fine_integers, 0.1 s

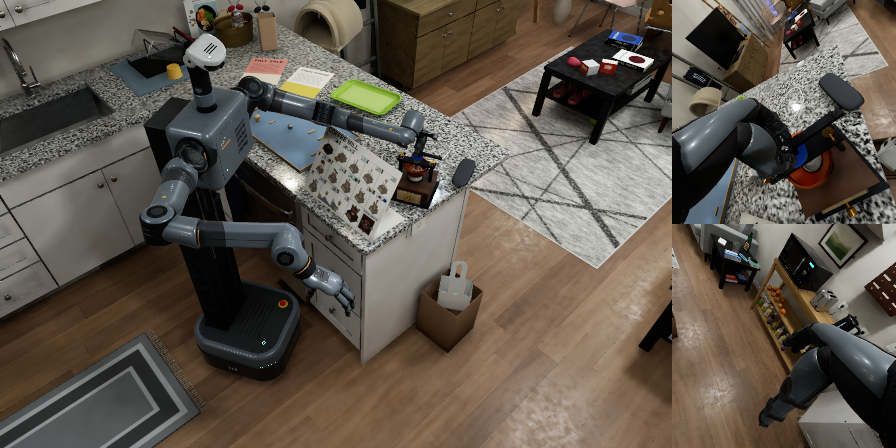R 628 -446 314, 0 0 -100, 100 7 0, 96, tips 16 -13 122, 29 106 123, 6 107 124, -18 107 121. L 695 410 212, -4 -4 -100, -7 -100 4, 20, tips 17 -28 124, 25 -65 124, 6 -64 124, -14 -43 56. Base. Camera 949 -1251 1494, -24 66 -71, 95 32 -2
62784,-44616,31406,-21446,-22923,11,9600,1649,-1291,12178,2906,10598,12349,560,10684,12444,-1798,10686,12100,69455,40977,21151,30975,-1038,-620,1958,1706,-2813,12353,2513,-6462,12406,560,-6379,12434,-1359,-4313,5606,0,0,0

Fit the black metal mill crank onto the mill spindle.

62766,-44601,31420,-21456,-22938,-12,9600,1671,-1238,12203,2944,10654,12306,560,10681,12448,-1759,10687,12103,69479,40970,20633,30978,-1040,-610,488,2006,-5513,11453,2413,-5162,12006,560,-5080,11934,-1349,-4317,5598,2,1,-4
